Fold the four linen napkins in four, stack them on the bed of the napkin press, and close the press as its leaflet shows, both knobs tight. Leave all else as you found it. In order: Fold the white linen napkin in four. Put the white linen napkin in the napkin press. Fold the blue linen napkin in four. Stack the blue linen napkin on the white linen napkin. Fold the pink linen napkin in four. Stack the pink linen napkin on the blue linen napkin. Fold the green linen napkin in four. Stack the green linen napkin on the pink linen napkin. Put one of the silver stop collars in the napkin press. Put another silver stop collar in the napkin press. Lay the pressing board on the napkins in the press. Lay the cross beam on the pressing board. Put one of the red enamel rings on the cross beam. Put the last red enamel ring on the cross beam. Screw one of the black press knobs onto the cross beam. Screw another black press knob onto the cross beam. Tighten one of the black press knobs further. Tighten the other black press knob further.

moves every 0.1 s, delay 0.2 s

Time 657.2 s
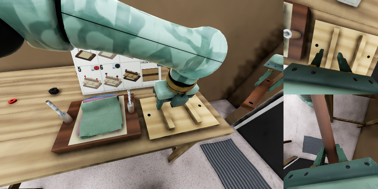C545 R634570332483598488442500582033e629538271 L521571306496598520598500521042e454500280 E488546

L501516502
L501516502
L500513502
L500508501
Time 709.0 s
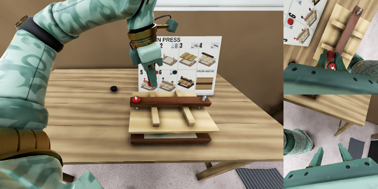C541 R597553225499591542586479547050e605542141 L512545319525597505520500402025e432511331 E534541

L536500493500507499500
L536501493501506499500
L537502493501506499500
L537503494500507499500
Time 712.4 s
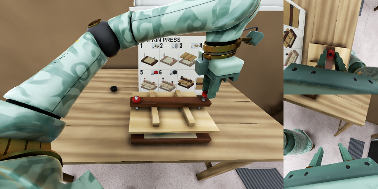C541 R597553225499591542586479547050e605542141 L554550311526597498494500400025e471514328 E534541

L499505500
L500505500
L500504499
L500504499
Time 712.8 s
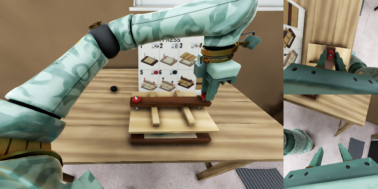C541 R597553225499591542586479547050e605542141 L554553311526597498494500400025e471515329 E534541

L499505500500499500500
L499504500
L500503500
hold
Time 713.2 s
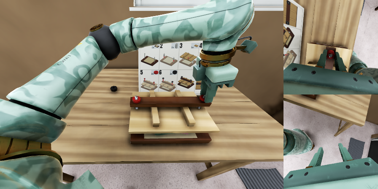C541 R597553225499591542586479547050e605542141 L554555311526597498495500400025e470516329 E534541

hold
hold
hold
hold
hold
L500500499
hold
hold
L500500500500500500517
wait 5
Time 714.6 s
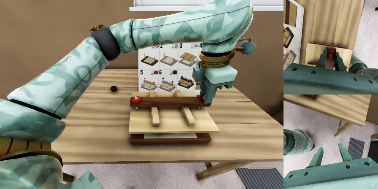C541 R597553225499591542586479547050e605542141 L554555311526597499495500400025e471517329 E534541

L499500499
hold
hold
hold
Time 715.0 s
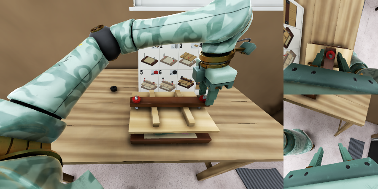C541 R597553225499591542586479547050e605542141 L554555311526597499495500400042e470517329 E534541

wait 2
L500494500
L499489500
L497484499
L496482499500500500503
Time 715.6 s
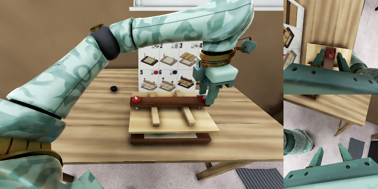C541 R597553225499591542586479547050e605542141 L554553311526597499495500400042e470515329 E534541

L494485500500499500500
L491490500500497500500
L485495502500495501500
L478497505501494501500
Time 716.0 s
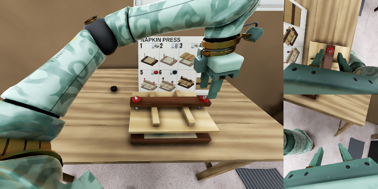C541 R597553225499591542586479547050e605542141 L551547311526597499497500400045e468511328 E534541

L471498507501493501500
L465498508500492501503
L461498510500493502500
L457498512501493502500
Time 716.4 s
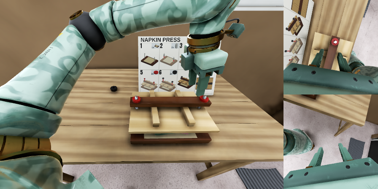C541 R597553225499591542586479547050e605542141 L539546314525597503508501400046e457509330 E534541

L455498513501493502500
L454498515501493502500
L455499515500493502500
L456500515500493502500
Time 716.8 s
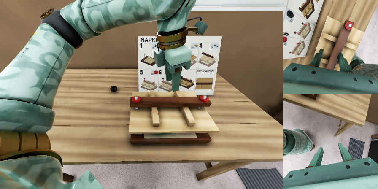C541 R597553225499591542586479547050e605542141 L520545320522597507518503402048e438509331 E534541

L458500516500493502503
L462499516500493502500
L465501516500493503500
L466503518499492504500
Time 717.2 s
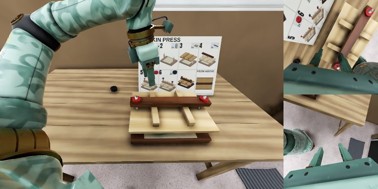C541 R597553225499591542586479547050e605542141 L501545327520598509529503404051e421512328 E534541

L466505519498492504500
L466507521499493503500
L466510521499493503500
L467512522499492504503
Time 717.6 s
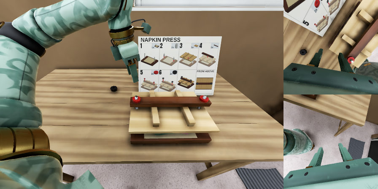C541 R597553225499591542586479547050e605542141 L486548335514599509540503408051e409516325 E534541

L469513523499492504500
L470514523499493503500
L472515522499493503500
L474516521499492503500
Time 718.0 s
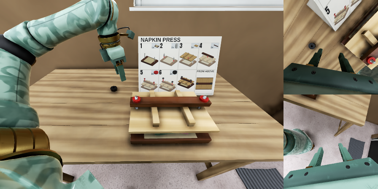C541 R597553225499591542586479547050e605542141 L472554345509599508550503413054e401522321 E534541

L478517520499493503500
L481519519498494503500
L484524518497495503500
L486527516496496502500
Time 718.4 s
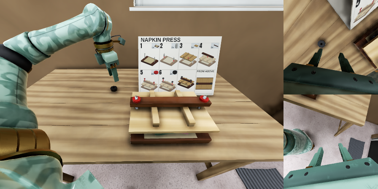C541 R597553225499591542586479547050e605542141 L462562355503600506559503419054e397527320 E534541

L490524512497497502500
L494518508498499501500
L498509504
L499502501
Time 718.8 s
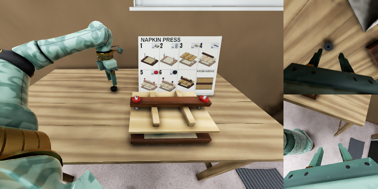C541 R597553225499591542586479547050e605542141 L457572361501600500562500422054e397530320 E534541

hold
hold
hold
hold
hold
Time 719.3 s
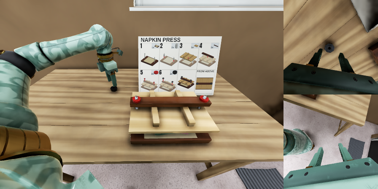C541 R597553225499591542586479547050e605542141 L457573361501600500562500422054e397531320 E534541

L501499499
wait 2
L500500500
hold
L499501500
L499503501500500501500
L498507502
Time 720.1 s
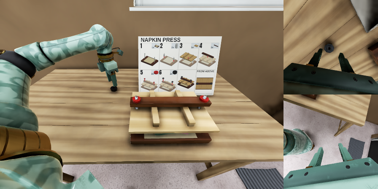C541 R597553225499591542586479547050e605542141 L457573361501600500562500422054e397531320 E534541

L498510502
L498511502499500500497
L499512501
L499512500500500500497
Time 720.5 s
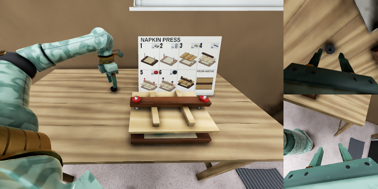C541 R597553225499591542586479547050e605542141 L457576362500600500562500422054e397531321 E534541

L499512500
L500511500
L500509500
L500505499
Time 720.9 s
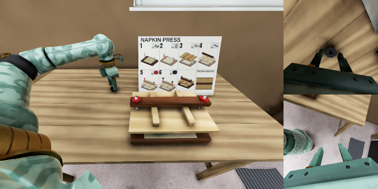C541 R597553225499591542586479547050e605542141 L456583362500600500562500422048e397533321 E534541

hold
L499500500500500500497
L499499500500500500497
hold
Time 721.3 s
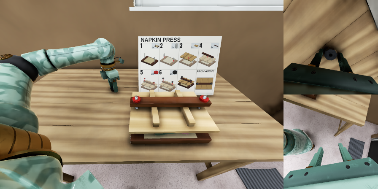C541 R597553225499591542586479547050e605542141 L456585362500600500562500422048e397534321 E534541

hold
hold
L500500500500500500460
L500500500500500500460
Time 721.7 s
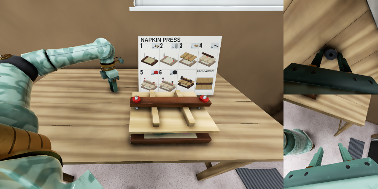C541 R597553225499591542586479547050e605542141 L456585362500600500562500422045e397534320 E534541

L500500499500500500490
L500500499500500500490
L500500500500500500490
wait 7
L500496499
L500493499
L499488500
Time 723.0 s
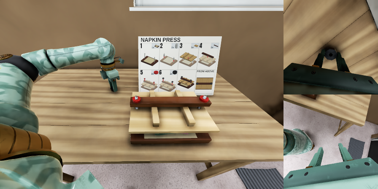C541 R597553225499591542586479547050e605542141 L456585362499600500562500422036e397534321 E534541

L500483500501499499500
L503480497501496499500
L506478494501492498500
L512476490502489498500
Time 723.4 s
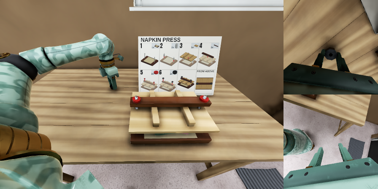C541 R597553225499591542586479547050e605542141 L457578362500600500563500423036e397532320 E534541

L517473485502489498500
L523472481501490498500
L527471478501489498500
L529472477502489498500
